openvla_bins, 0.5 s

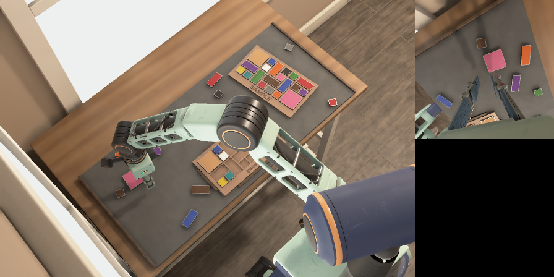R -181 117 1603, 7 43 90, -48 -78 41, 32. Base. Camera 1547, -7 -43 -90

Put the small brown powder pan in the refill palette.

67 151 127 130 136 147 60 128 128 128
